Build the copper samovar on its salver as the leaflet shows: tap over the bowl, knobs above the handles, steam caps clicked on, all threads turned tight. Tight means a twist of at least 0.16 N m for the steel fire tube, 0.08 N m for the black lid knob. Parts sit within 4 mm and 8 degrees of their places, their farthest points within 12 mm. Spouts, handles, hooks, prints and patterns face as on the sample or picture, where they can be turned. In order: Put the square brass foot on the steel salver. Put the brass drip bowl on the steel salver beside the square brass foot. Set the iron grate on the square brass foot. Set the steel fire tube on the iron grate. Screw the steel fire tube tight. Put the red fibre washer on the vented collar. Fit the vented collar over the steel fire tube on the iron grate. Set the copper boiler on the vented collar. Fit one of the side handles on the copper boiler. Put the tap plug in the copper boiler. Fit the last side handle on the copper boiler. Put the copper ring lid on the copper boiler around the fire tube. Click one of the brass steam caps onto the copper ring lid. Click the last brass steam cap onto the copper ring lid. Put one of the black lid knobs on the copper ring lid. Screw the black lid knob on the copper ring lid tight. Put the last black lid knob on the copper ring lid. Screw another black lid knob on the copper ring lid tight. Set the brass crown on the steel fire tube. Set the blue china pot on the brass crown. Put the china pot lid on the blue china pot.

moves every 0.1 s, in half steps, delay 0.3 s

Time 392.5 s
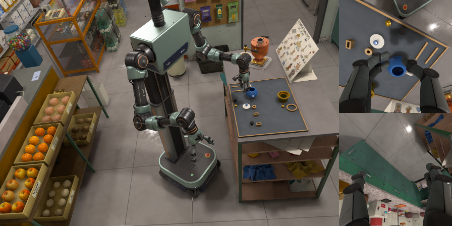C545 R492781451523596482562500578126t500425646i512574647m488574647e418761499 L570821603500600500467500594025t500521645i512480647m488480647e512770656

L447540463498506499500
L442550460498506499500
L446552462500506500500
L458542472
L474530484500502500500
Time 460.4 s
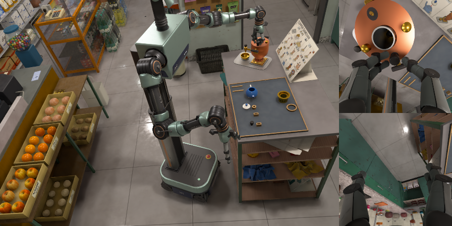C545 R529781452527596488542500591126t500425646i512574647m488574647e445761480 L614796698500600500548500413025t500521645i512480647m488480647e535731686

L497498498500524500500t500499500i500506500m500501500
L497498498500538500500t500494497i500504498m500504498
L497498498500568500500t500486494i500509495m500510495
L497498498500594500500t500480491i500514493m500515493
L496496500500604500500t500484493i500511495m500512495
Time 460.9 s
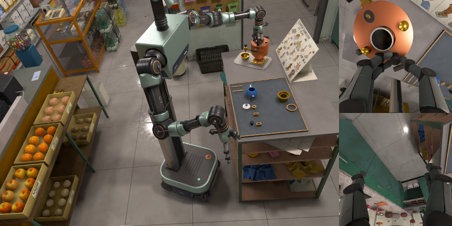C545 R529781452527596488542500591126t500425646i512574647m488574647e445761480 L614796698500600500536500407017t500518646i512485648m488485648e535731686

L496496500500608500500i500511496
L496496500500612500500
L497496501500608500500t500482493i500513495m500514495
L497496501500608500500t500480491i500515494m500515494
L497496501500610500500
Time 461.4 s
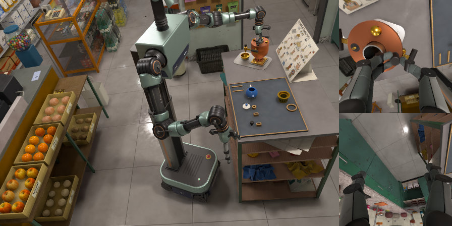C545 R529781452527596488542500591126t500425646i512574647m488574647e445761480 L614797698499600500452500412014t500516645i512486646m488486646e535731686

L497496501500612500500m500516493
L497496501500608500500t500479490i500516493
L497496501500608500500
L497496501500610500500
L497496501500610500500
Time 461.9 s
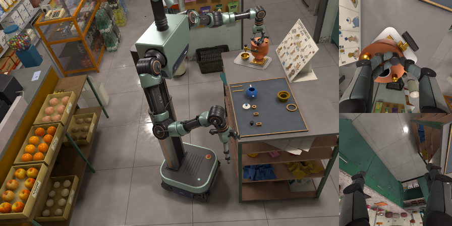C545 R529781452527596488542500591126t500425646i512574647m488574647e445761480 L614797698499600500400499491013t500516645i512486646m488486646e536731685

L498496499500608500500
L498496499500608500500
L498496499500604500500
L498496499500580500500
L498496499500550500500
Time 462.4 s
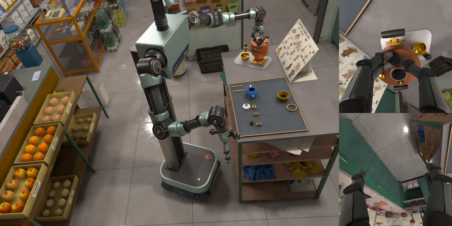C545 R529781452527596488542500591126t500425646i512574647m488574647e445761480 L614797698500600501438499578013t500516645i512486646m488486646e536731685

L498496499500536500500
L498496499500534500500
L498496499500532500500
L498496499500530500500
L497496498501524498500
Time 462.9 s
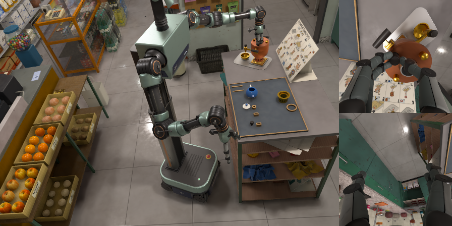C545 R529781452527596488542500591126t500425646i512574647m488574647e445761480 L614797698500600501491499600013t500516645i512486646m488486646e536731685

L497496498501516498500
L498496499500512500500
L497496498500496500500
L497498498
hold
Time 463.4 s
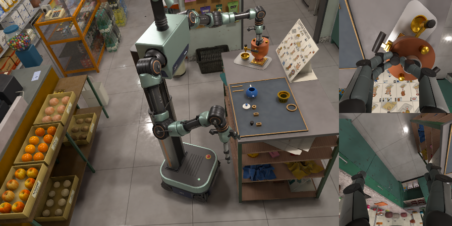C545 R529781452527596488542500591126t500425646i512574647m488574647e445761480 L614797698500600501512499599013t500516645i512486646m488486646e535731685

hold
hold
L498496499500508500500
L498496499500514500500
L497496498500512500500
hold
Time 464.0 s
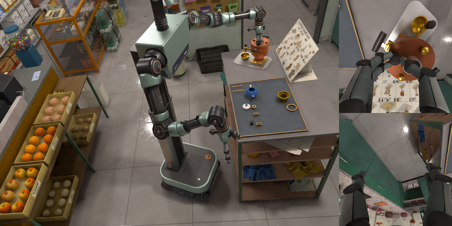C545 R529781452527596488542500591126t500425646i512574647m488574647e445761480 L614797698500600501509499600013t500516645i512486646m488486646e535731685

hold
L498496499
hold
hold
Lt500485494i500511496m500511496
L498494499t500496499i500503499m500503499
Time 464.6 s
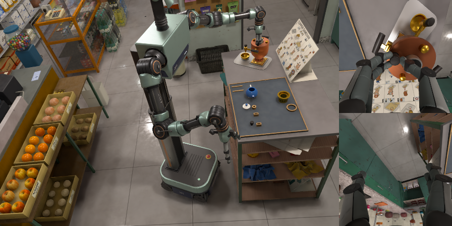C545 R529781452527596488542500591126t500425646i512574647m488574647e445761480 L614797698500600501516499599013t500516645i512486646m488486646e536731685

Lt500501500i500499500m500499500
Lt500502500i500498500m500498500
Lt500503500i500497500m500497500
Lt500504500i500495500m500495500
Lt500506500i500493500m500493500
Lt500507500i500495500
Lt500507500
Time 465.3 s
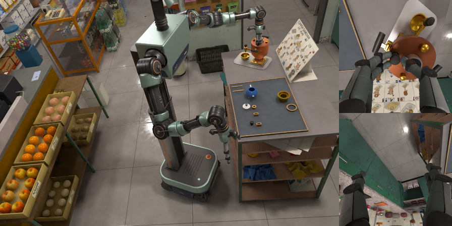C545 R529781452527596488542500591126t500425646i512574647m488574647e445761480 L614796698500600501516499599019t500519646i512483647m488484647e536731685

Lt500507500
L496488502t500510500i500496500m500496500
L496472502t500511501
L494460494500498500500t500507501
L488458477500496500500t500499501
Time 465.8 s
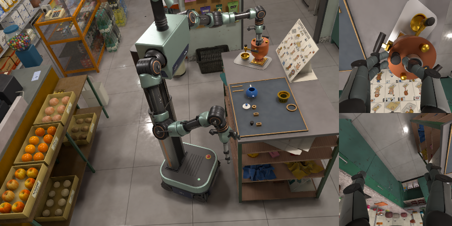C545 R529781451527596488542500591126t500425646i512574647m488574647e445761480 L614796698500600501516499599029t500523645i512477647m488477647e536731685

L482466464501494498500t500496500
L478480459500494500500t500495500
L482490468500496500500t500497500
L490496485
hold
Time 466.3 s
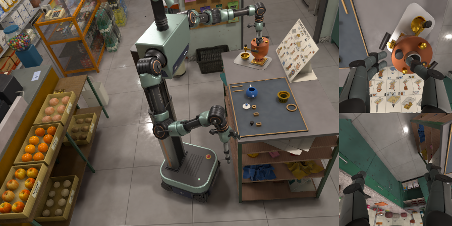C545 R529781452527596488542500591126t500425646i512574647m488574647e445761480 L613788694500600501514499599040t500530646i512474647m488474647e533727690

hold
hold
hold
B500499499
B499495491
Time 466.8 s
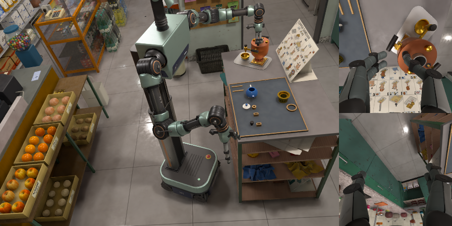C545 R529781452527596488542500591126t500425646i512574647m488574647e445761480 L611787690500600501512499599037t500528646i512474647m488474647e531726692

B498487476
B497478458
B495471445
B494465435
B493463430
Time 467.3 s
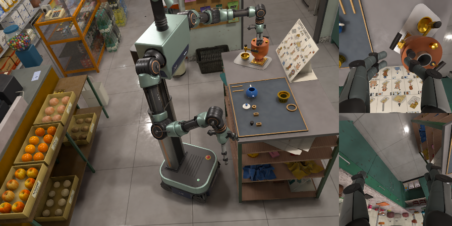C545 R525781449526596487545500589126t500425646i512574647m488574647e441761478 L613788684500600501515499599037t500528646i512474647m488474647e533726687

B493464432
B493467436
B495474449
B497482463
B499490480
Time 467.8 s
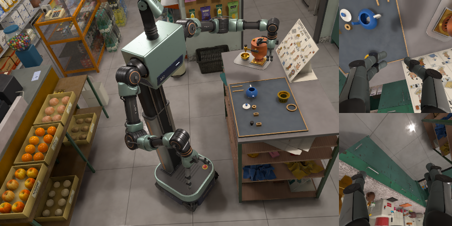C545 R479782418523596482564500577126t500425646i512574647m488574647e405760468 L620787627501600502538498593037t500527646i512474647m488474647e543726651

hold
hold
hold
hold
hold
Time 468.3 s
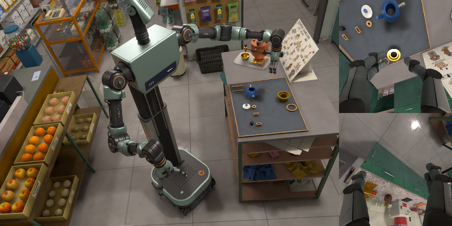C545 R454781409521596479572499569126t500425646i512574647m488574647e387761467 L618787601501600502548498588037t500527646i512474647m488474647e545726632

hold
hold
hold
hold
L487510490500498500500
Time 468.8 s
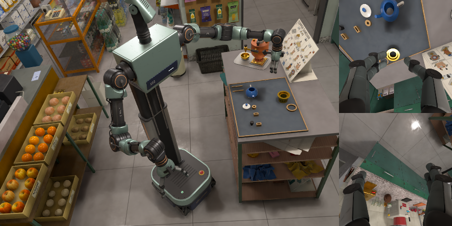C545 R455781410520596479572500569126t500425646i512574647m488574647e387760467 L619787602501600501548499588037t500527646i512474647m488474647e545726633

L473520472500496500500
L453536450500492500500
L440548433498490499500
L432556424498490499500
L428562419499488502500
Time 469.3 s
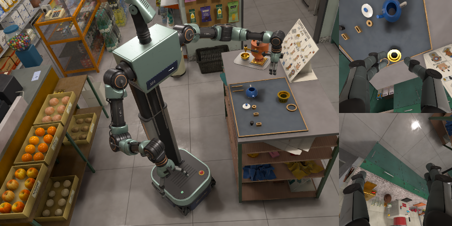C545 R455781410520596479572500569126t500425646i512574647m488574647e387761467 L617790599500600501547499589037t500527646i512474647m488474647e544728633

L428564419499488502500
L429564417498488499500
L429564417500488500500
L429564417500488500500
L430564418498488499500
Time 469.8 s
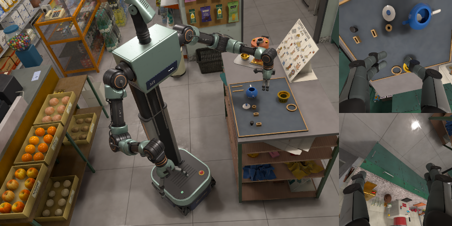C545 R455781410520596479572500569126t500425646i512574647m488574647e387761467 L602803581500600501538499592037t500527646i512474647m488474647e537743627

L429566420497488501500
L433568425499488502500
L443564435500488500500
L457552451500492500500
L474534470500494500500
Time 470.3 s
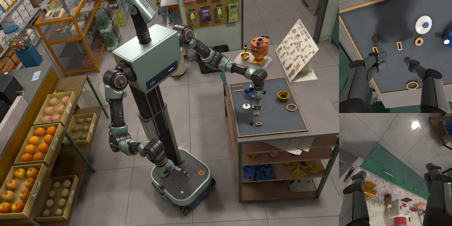C545 R455781410520596479572500569126t500425646i512574647m488574647e387761467 L582823557500600500527500596037t500527646i512474647m488474647e523761610

L488520486
L493508496
hold
L498500503
hold
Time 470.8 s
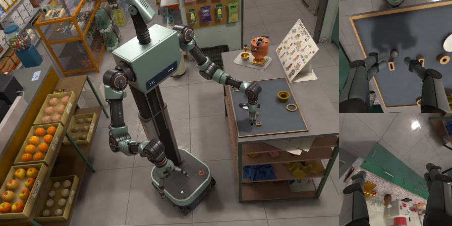C545 R455781410520596479572500569126t500425646i512574647m488574647e387761467 L573835545500600500520500598037t500527646i512474647m488474647e514768597

hold
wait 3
L501498503
hold
hold
hold
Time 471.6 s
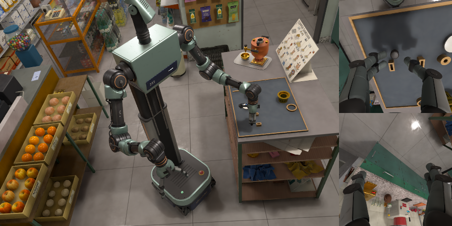C545 R455781410520596479572500569126t500425646i512574647m488574647e387761467 L573836545500600500520500598037t500527646i512474647m488474647e514768597

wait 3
L497514501498500499500
L496530500
L496536500
L498528499
L499516502
hold
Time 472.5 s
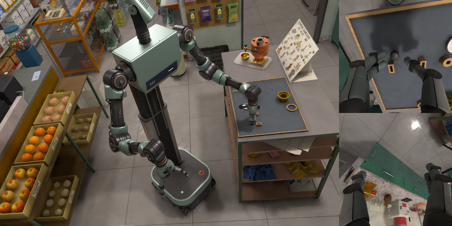C545 R455781410520596479572500569126t500425646i512574647m488574647e387761467 L573839545500600500520500598037t500527646i512474647m488474647e514768597

L499498502
hold
Lt500495500i500505500m500504500
Li500506500m500505500
Lt500495500m500505500
Lt500495500i500506500m500505500
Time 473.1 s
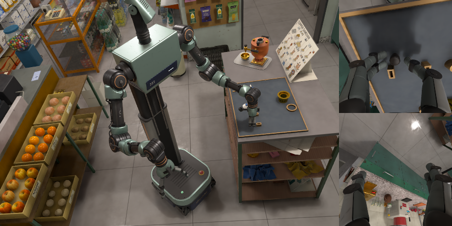C545 R455781410520596479572500569126t500425646i512574647m488574647e387761467 L573843545500600500520500598037t500527646i512474647m488474647e513768595

Lt500495500i500506500m500505500
Lt500495500i500506500m500505500
Lt500495500i500506500m500505500
Lt500495500i500506500m500505500
Lt500500499i500501500m500505500
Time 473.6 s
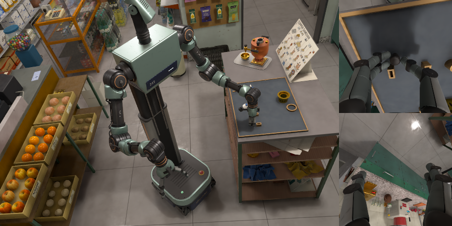C545 R455781410520596479572500569126t500425646i512574647m488574647e387761467 L573843544500600500520500598021t500519646i512482647m488481647e513768595

Lt500497499i500503499m500501500
Lt500493498i500506498m500503499
Lt500489497i500508497m500505498
Lt500491497i500507497m500505498
hold
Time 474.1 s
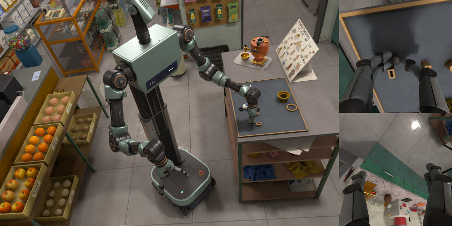C545 R455781410520596479572500569126t500425646i512574647m488574647e387761467 L573843544500600500520500598017t500518646i512485647m488485647e513768595

hold
L499480502500498500500
L501458503500492500500
L512438507500476500500
L523424512500456500500
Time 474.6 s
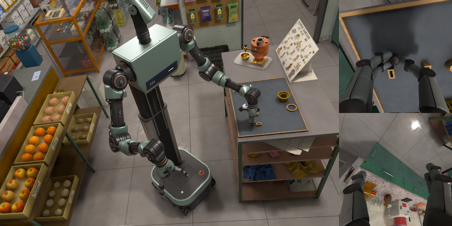C545 R455781410520596479572500569126t500425646i512574647m488574647e387761467 L573843545500600500520500598015t500516646i512485647m488485647e513768595

L536418517500442500500
L546420521500434500500
L551426524499432502500
L554428526499432502500
L554430526500432500500
